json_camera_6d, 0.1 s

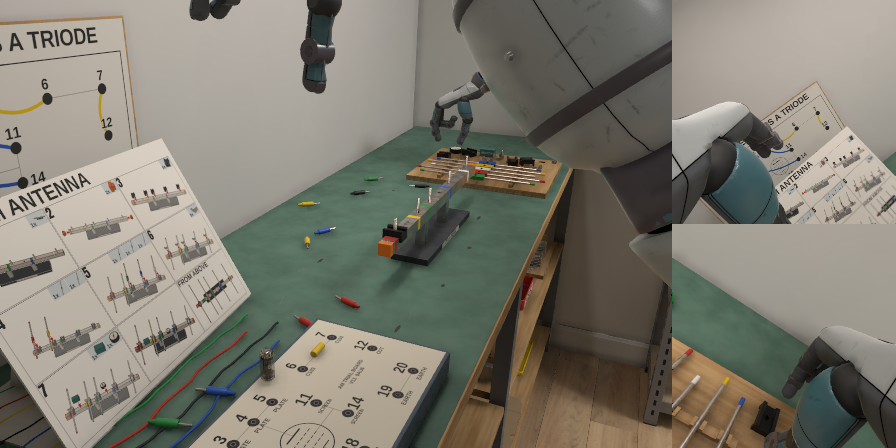R 335 -258 1791, -3 92 38, -89 -20 41, 27, tips 21 25 153, 22 91 154, 9 54 93. L -71 -180 581, -34 75 57, 72 59 -35, 119, tips 21 14 152, 30 -130 154, 6 -130 154. Base. Camera 498, 0 -93 -37
{"right": {"position": [0.335, -0.258, 1.791], "rotation": [-0.452, 0.326, -0.830, -0.891, -0.199, 0.407], "gripper": 0.027, "thumb": [0.021, 0.025, 0.153], "index": [0.022, 0.091, 0.154], "middle": [0.009, 0.054, 0.093]}, "left": {"position": [-0.071, -0.180, 0.581], "rotation": [0.600, -0.290, 0.745, 0.724, 0.593, -0.352], "gripper": 0.119, "thumb": [0.021, 0.014, 0.152], "index": [0.030, -0.130, 0.154], "middle": [0.006, -0.130, 0.154]}, "base": [0.000, 0.000, 0.000]}

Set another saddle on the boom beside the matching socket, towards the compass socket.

{"right": {"position": [0.333, -0.254, 1.794], "rotation": [-0.453, 0.326, -0.830, -0.891, -0.200, 0.408], "gripper": 0.027, "thumb": [0.021, 0.025, 0.153], "index": [0.021, 0.091, 0.154], "middle": [0.009, 0.054, 0.093]}, "left": {"position": [-0.071, -0.180, 0.581], "rotation": [0.600, -0.290, 0.745, 0.724, 0.593, -0.352], "gripper": 0.119, "thumb": [0.021, 0.013, 0.152], "index": [0.030, -0.130, 0.154], "middle": [0.006, -0.130, 0.154]}, "base": [0.000, 0.000, 0.000]}
